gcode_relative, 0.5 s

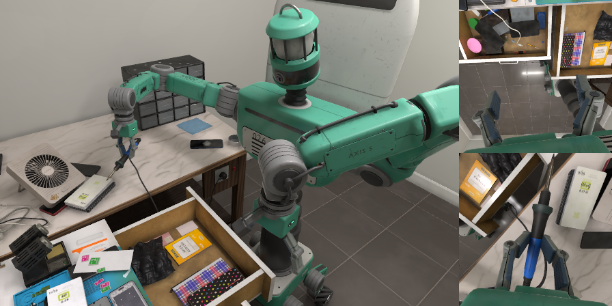R 387 -470 167, 11 5 -99, 41 -91 0, 20. L 458 233 296, 0 0 -100, 0 -100 0, 116. Base. Camera 835 458 824, -61 -56 -55, -69 73 2

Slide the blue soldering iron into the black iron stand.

T1 G91 G1 X98.0 Y58.4 Z6.7 A-1.9 B4.1 C-12.3 S0.0
